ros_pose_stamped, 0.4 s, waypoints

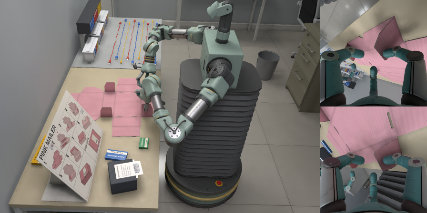R 416 -9 68, 9 53 -84, -80 -47 -38, 47, tips 0 -31 133, 28 17 134, -27 15 133. L 411 121 71, 14 -50 -85, 3 86 -50, 47, tips 0 32 134, 27 -16 132, -27 -16 132. Base. Camera 339 1413 1105, 0 -77 -64, -100 -2 3
right_pose: {position: {x: 0.4164, y: -0.0089, z: 0.0677}, orientation: {x: -0.853, y: 0.441, z: 0.085, w: 0.266}}
right_gripper: {position: 0.0472}
right_thumb: {thumb_x: 0.0000, thumb_y: -0.0313, thumb_z: 0.1326}
right_index: {index_x: 0.0277, index_y: 0.0167, index_z: 0.1337}
right_middle: {middle_x: -0.0271, middle_y: 0.0155, middle_z: 0.1329}
left_pose: {position: {x: 0.4108, y: 0.1210, z: 0.0715}, orientation: {x: -0.005, y: 0.962, z: -0.262, w: 0.071}}
left_gripper: {position: 0.0475}
left_thumb: {thumb_x: 0.0000, thumb_y: 0.0320, thumb_z: 0.1342}
left_index: {index_x: 0.0273, index_y: -0.0159, index_z: 0.1325}
left_middle: {middle_x: -0.0273, middle_y: -0.0159, middle_z: 0.1324}
base: {forward: 0.0000, left: 0.0000, turn_left: 0.000}

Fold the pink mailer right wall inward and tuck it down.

right_pose: {position: {x: 0.4553, y: -0.0992, z: 0.1045}, orientation: {x: -0.871, y: 0.464, z: 0.066, w: 0.147}}
right_gripper: {position: 0.0471}
right_thumb: {thumb_x: 0.0000, thumb_y: -0.0312, thumb_z: 0.1326}
right_index: {index_x: 0.0277, index_y: 0.0157, index_z: 0.1327}
right_middle: {middle_x: -0.0272, middle_y: 0.0156, middle_z: 0.1331}
left_pose: {position: {x: 0.4474, y: 0.1301, z: 0.1136}, orientation: {x: 0.173, y: 0.975, z: -0.127, w: 0.067}}
left_gripper: {position: 0.0474}
left_thumb: {thumb_x: 0.0000, thumb_y: 0.0318, thumb_z: 0.1331}
left_index: {index_x: 0.0276, index_y: -0.0160, index_z: 0.1326}
left_middle: {middle_x: -0.0276, middle_y: -0.0160, middle_z: 0.1326}
base: {forward: -0.0001, left: -0.0001, turn_left: 0.000}
